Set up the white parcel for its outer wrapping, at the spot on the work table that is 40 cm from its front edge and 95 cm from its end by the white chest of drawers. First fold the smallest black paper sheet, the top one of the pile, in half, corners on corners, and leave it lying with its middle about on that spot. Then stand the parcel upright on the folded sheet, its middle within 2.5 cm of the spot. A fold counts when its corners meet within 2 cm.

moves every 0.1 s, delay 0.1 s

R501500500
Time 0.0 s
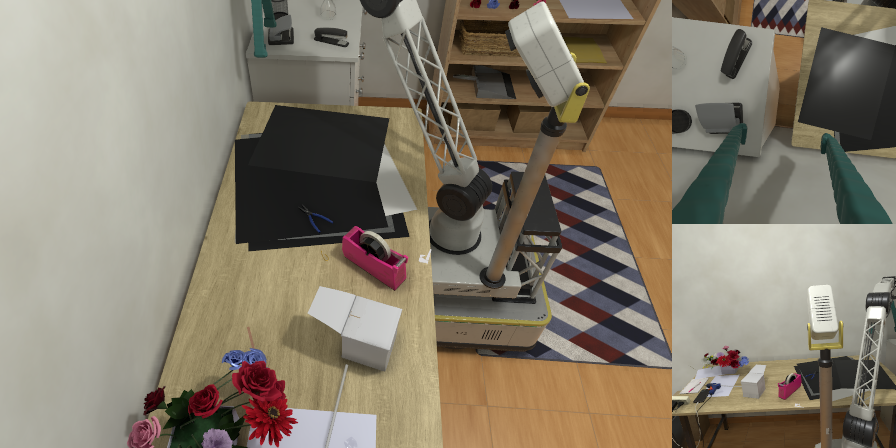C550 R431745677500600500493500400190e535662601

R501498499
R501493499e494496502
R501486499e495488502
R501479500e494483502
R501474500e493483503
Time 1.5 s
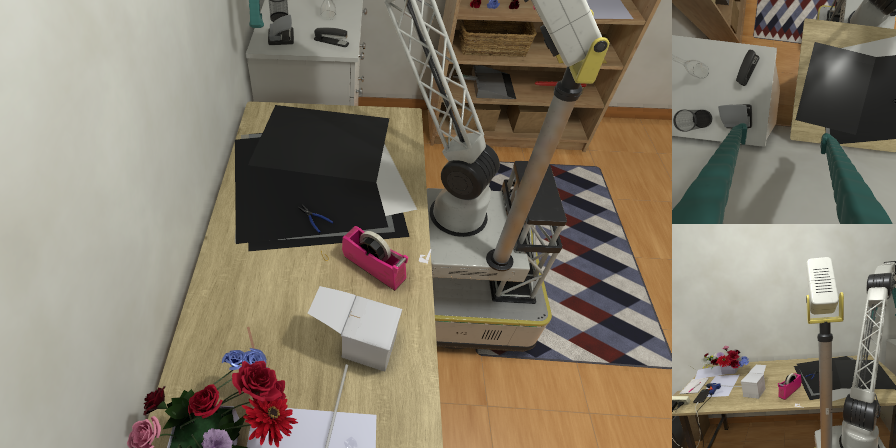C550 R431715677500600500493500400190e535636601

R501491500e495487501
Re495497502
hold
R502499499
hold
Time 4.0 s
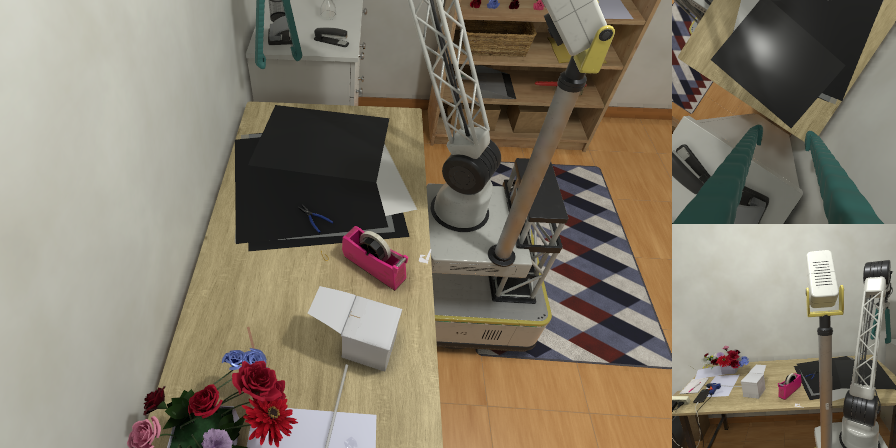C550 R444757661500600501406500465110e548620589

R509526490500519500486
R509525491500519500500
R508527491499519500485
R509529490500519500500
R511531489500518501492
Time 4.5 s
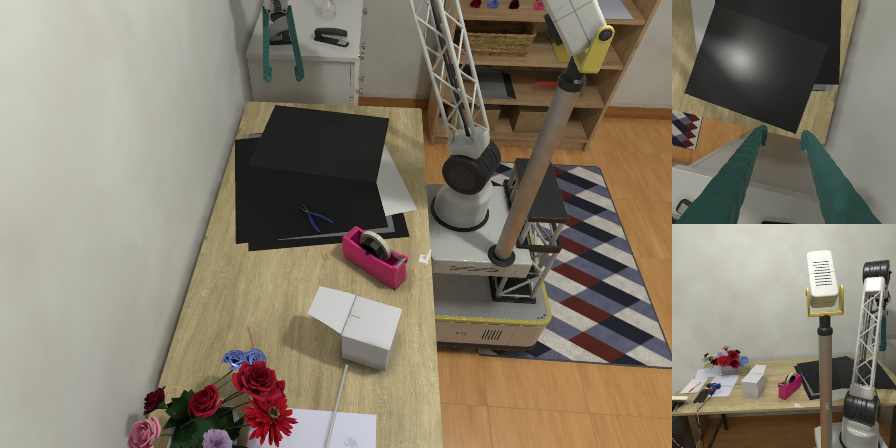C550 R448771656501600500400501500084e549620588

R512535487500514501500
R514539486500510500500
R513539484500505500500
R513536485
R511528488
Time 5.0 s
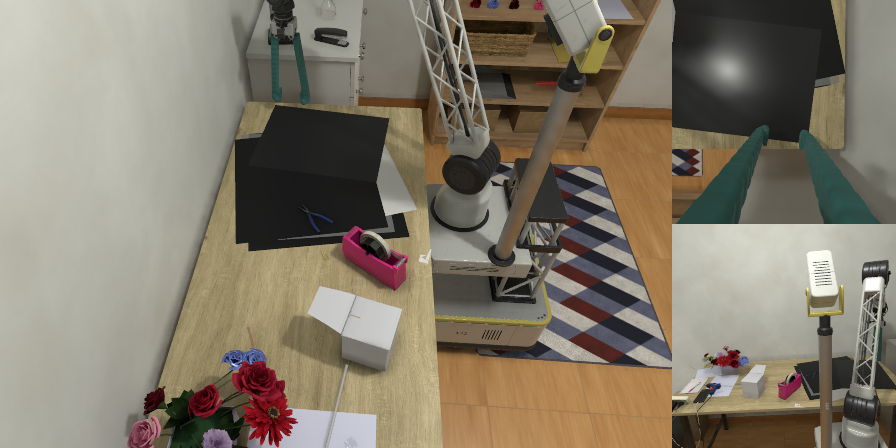C550 R455792648500600501402500519080e548620587

R508521492
R504511495
hold
hold
R501500500500501500500
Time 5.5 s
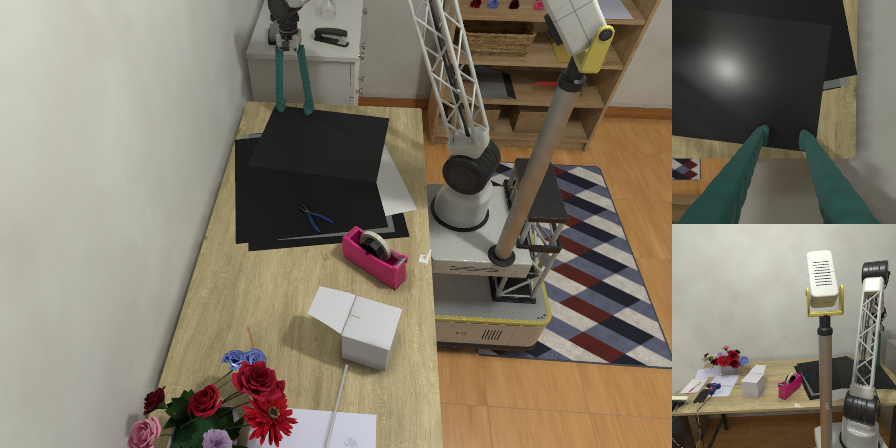C550 R456798646500600500402500519080e547620587

hold
R501500500
R501501500
R501504500
R501506500
R501506500
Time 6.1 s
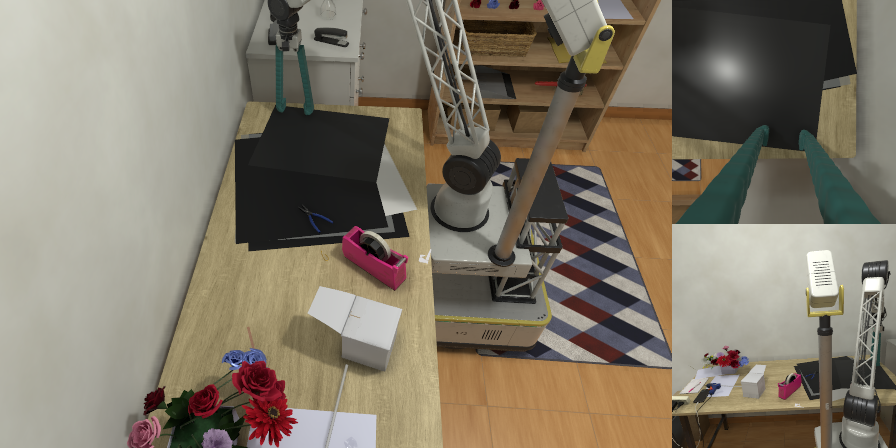C550 R456799646500600500402500520080e547620587

R501506500
R500506500
R500506500
R501500500
hold
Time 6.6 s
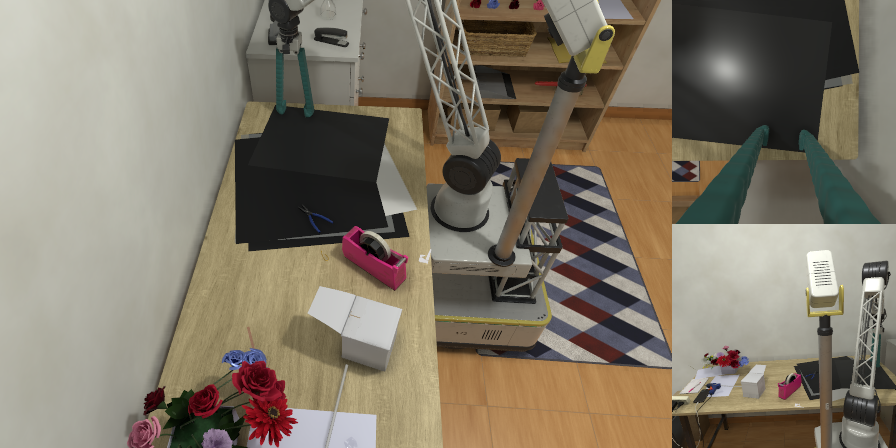C550 R456801646500600500402500520080e546621588

hold
hold
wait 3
R500502500
R503502499
R512503499500499500500
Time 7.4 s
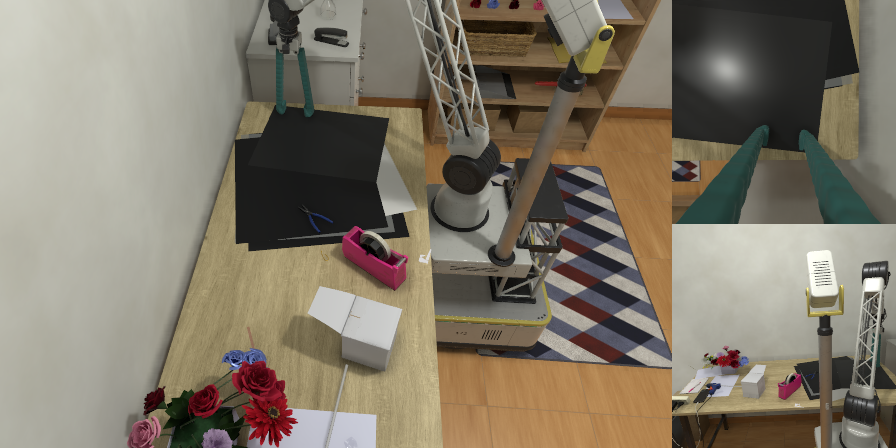C550 R456801646500600500402500520080e546621588

R522503498500498500500
R535503497500497500500
R543502497500497500500
R547502497500497500500
R547502497500496499500
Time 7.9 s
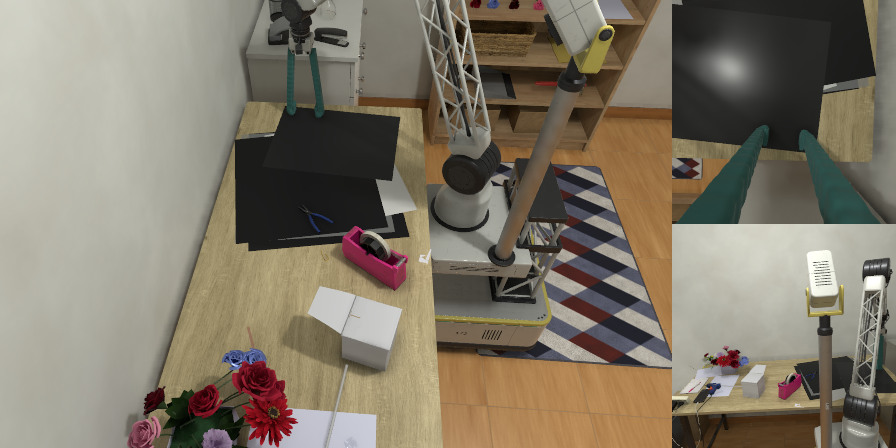C550 R469801645500600500401500516080e555617585

R548503497500496499500
R547502496500497499500
R547502496500497499500
R544502497500497499500
R537502498500497499500
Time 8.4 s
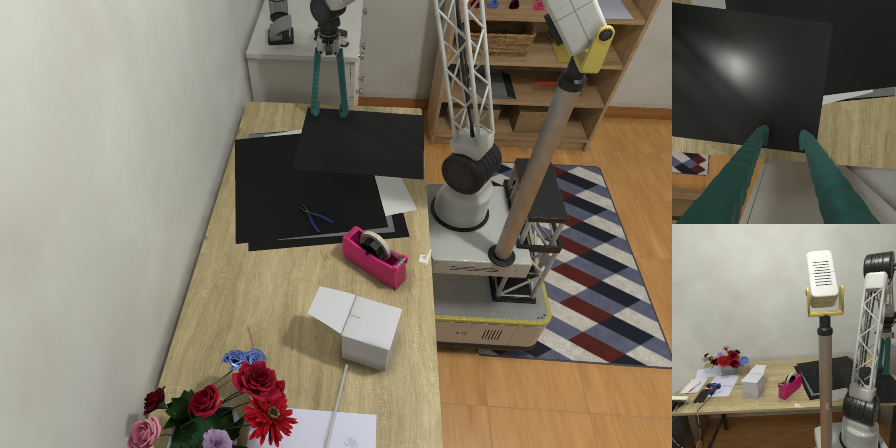C550 R492801643499600500400499510080e570612580

R526502498
R514502498500499499500
hold
hold
R502502500
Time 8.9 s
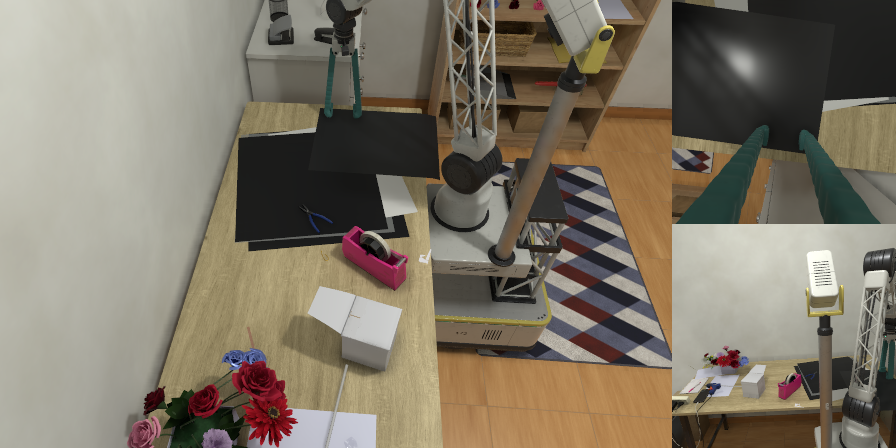C550 R503801643500600500400500507080e576610577

hold
hold
R501491500
R504480498500499501500
R516474493497498505500
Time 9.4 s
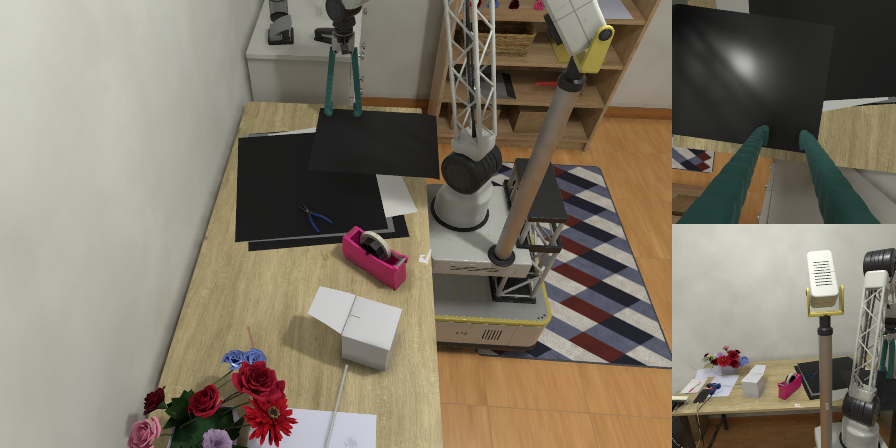C550 R503797642499600500400499507080e579609575

R529476488494497508500
R534484486493496510500
R533494485493496509500
R532500486492496508500
R531501487493496507500
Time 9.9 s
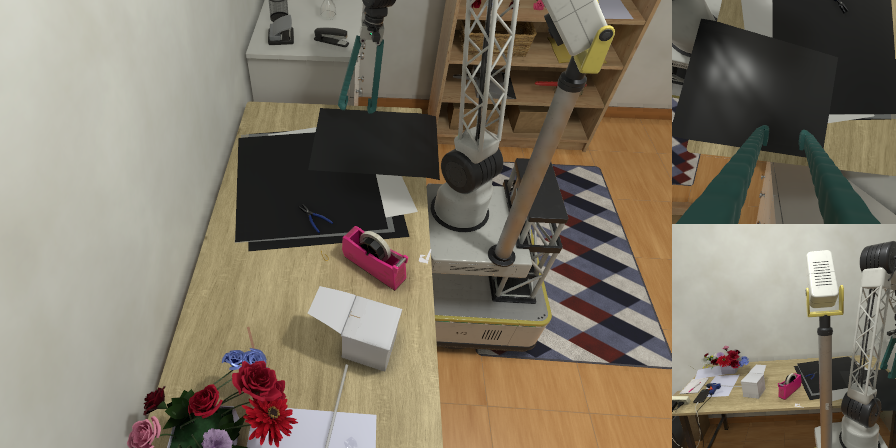C550 R519790635482598488402482501080e596605565

R530501487494496507500
R529501487494496507500
R529501487493496507500
R530501487493496506500
R530501487494495506500
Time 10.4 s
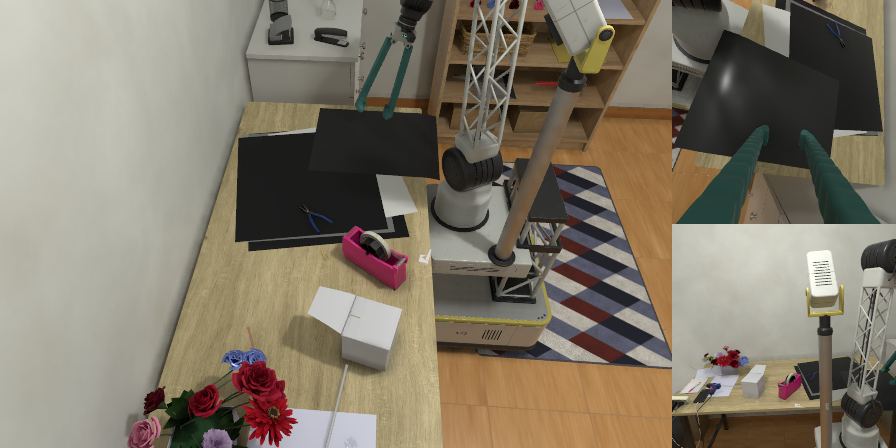C550 R534789629467591475406465498080e602605566

R530502487494495506500
R530502487493495506500
R530501487493495506500
R530500487493495506500
R531501486493495506500
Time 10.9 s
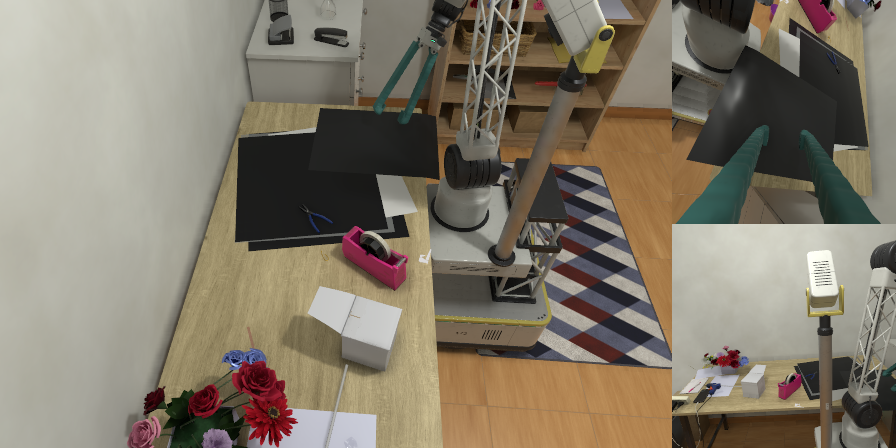C550 R550789622455581464413450496080e606606576

R532502486492495506500
R534502485492494507500
R536501485492494508500
R537501484491494508500
R540501483490493508500
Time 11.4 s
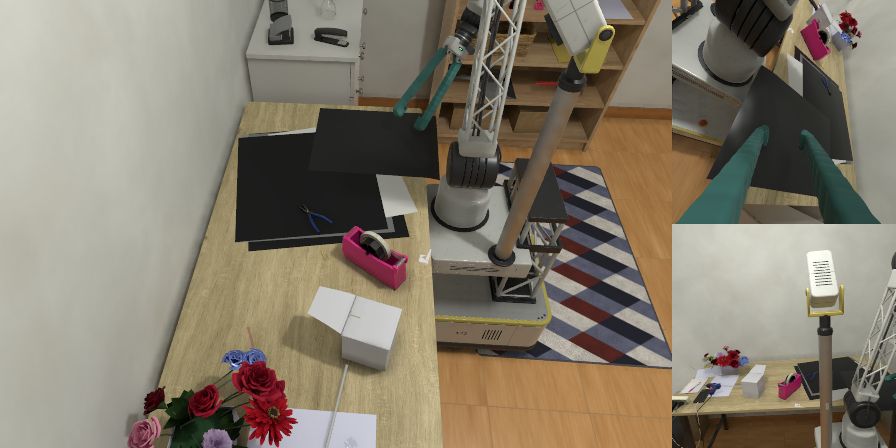C550 R565789615445569453423436497080e613610591

R542501482490492509500
R545501480490491511500
R547501479489491512500
R544505480489491511500
R537510482490491509500
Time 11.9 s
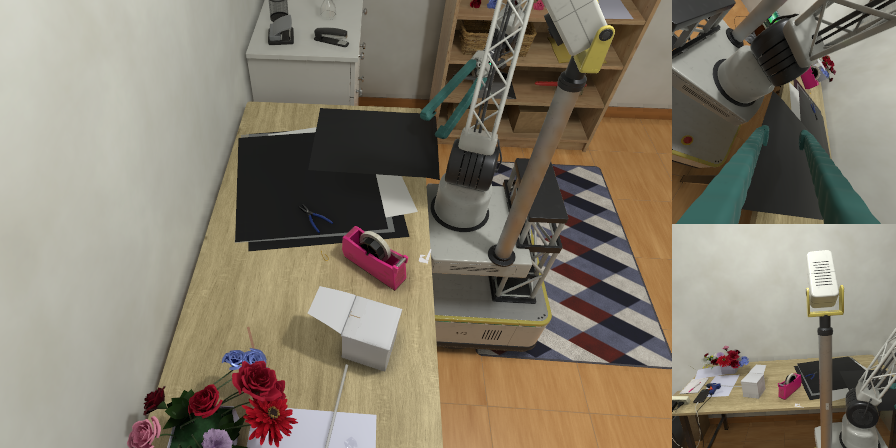C550 R589789604436544437442419503080e639625624

R525516486492492507500
R506524493495494504500
R488529498
R478526500
R478520501
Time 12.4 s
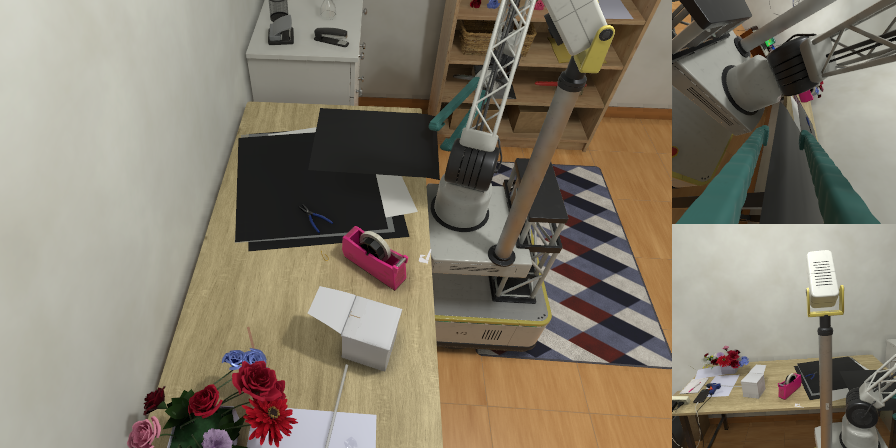C550 R591799601438533429449414506080e648639645

R482513501
R489509501
R495504500
hold
hold
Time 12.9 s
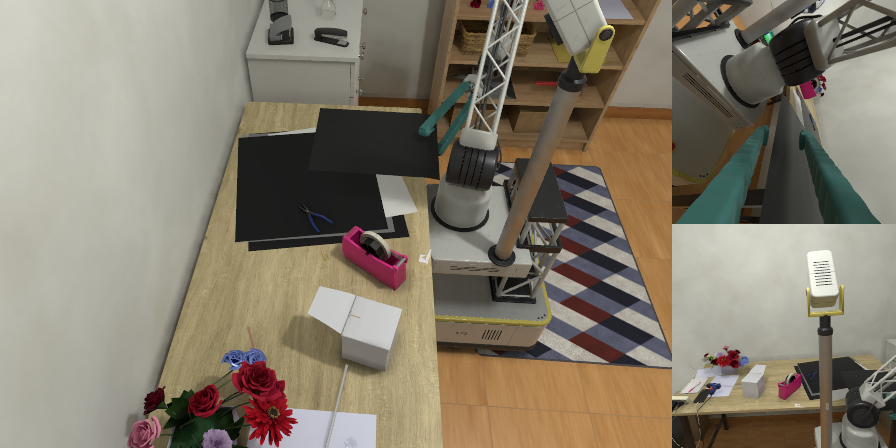C550 R584804602439534429447415505080e642643652

R501501500
R501501500500500500500
hold
hold
R502502499
hold
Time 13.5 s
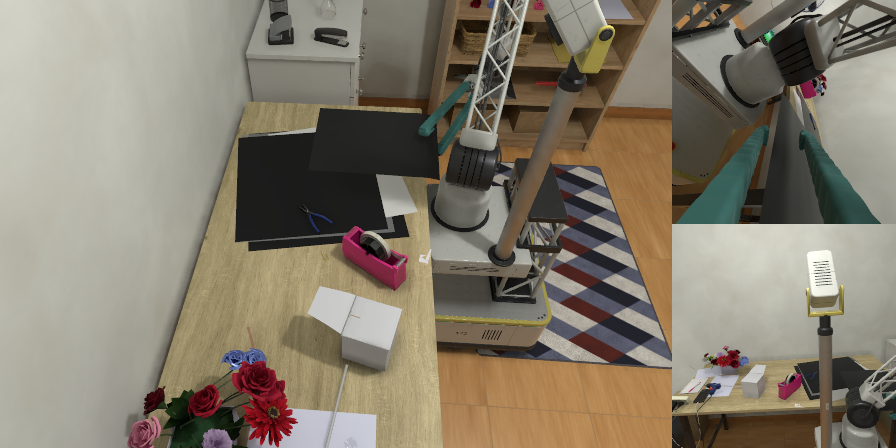C550 R584804602438534429447415505080e642642652

R501501500
hold
hold
R501498499500500500483
R501495499500500500466
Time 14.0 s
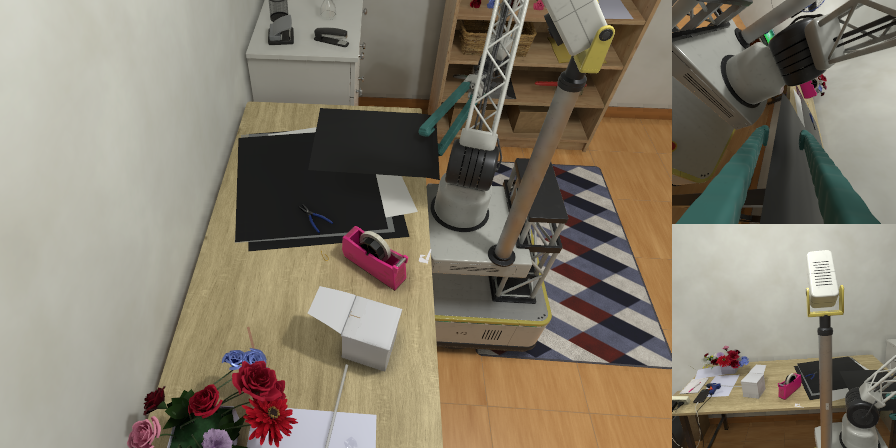C550 R584804602438534429447415505080e642642651

R501493500
R501493500500500500460
R501493499500500500460
R500493499500500501460
R500494500499500501460
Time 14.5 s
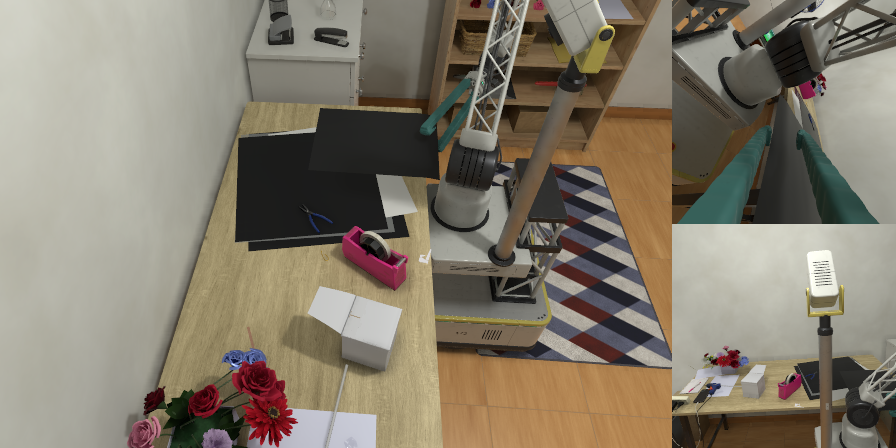C550 R584801602439535429447415504061e641639648

R501494500499500500460
hold
hold
R501501500500500501500
R501501500500500501483
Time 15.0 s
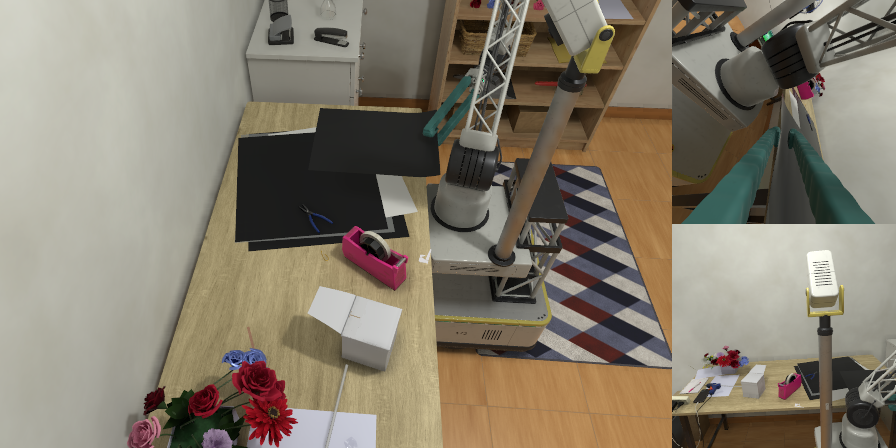C550 R584798602439534429447415505016e640638646

hold
hold
R500500499
hold
hold
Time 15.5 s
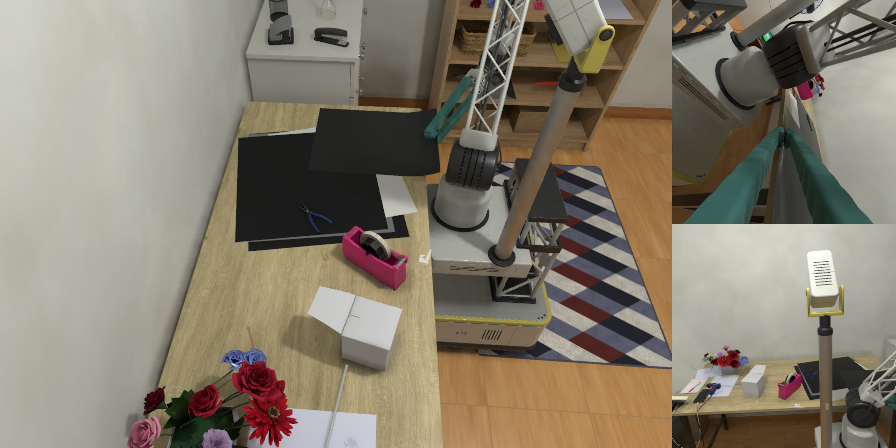C550 R584798602438534429447415505001e640638646

R500497500500500498500
R496489500500500494500
R492480500499500490500
R489474500499500487500
R489471501498500486500
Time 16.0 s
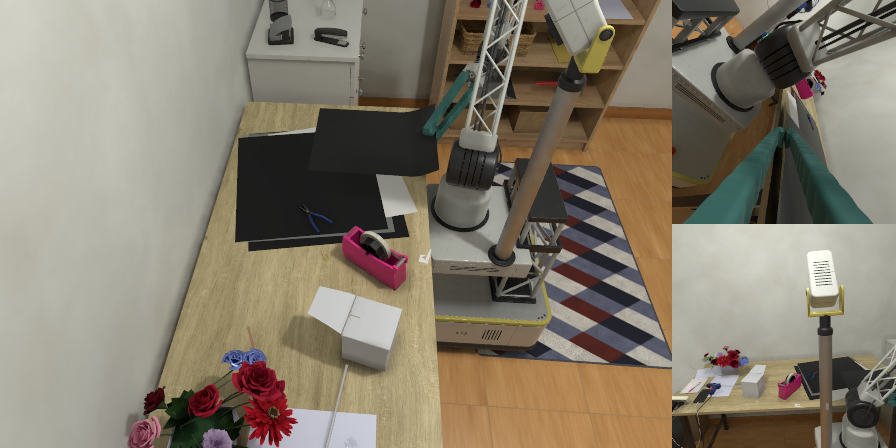C550 R582793602442539429440420505001e634631637

R487467500498501485500
R487466501498501485500
R484463500497501484500
R483461502497501484500
R479457501497502485500
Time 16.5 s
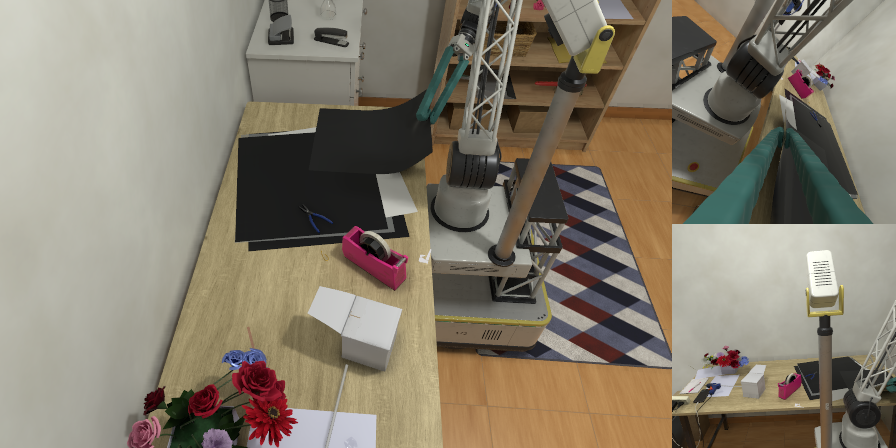C550 R575775603457553427419442506001e614614605

R476455500497502486500
R472455500497502489500
R470456500497503492500
R469456500496503495500
R467457499496503497500
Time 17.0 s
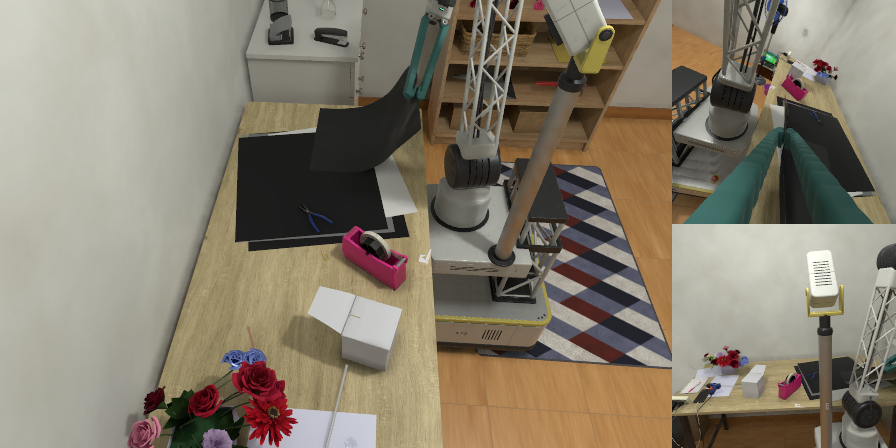C550 R559749603473563427406468507001e604606576

R467458500497503497500
R467457499497503497500
R467458499497503496500
R466458499496503496500
R466458498496503497500
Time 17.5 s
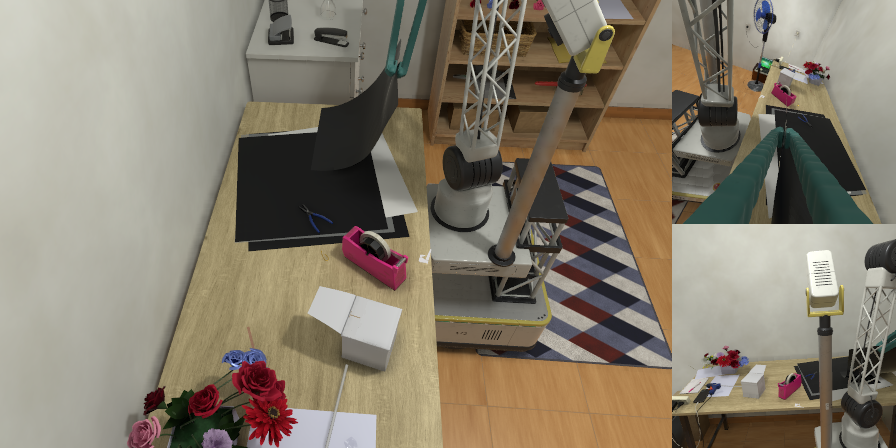C550 R543729602479565427403478509001e602605568

R465459497496503497500
R464461493497504498500
R462464490497505498500
R461467486497505499500
R458470484496506500500
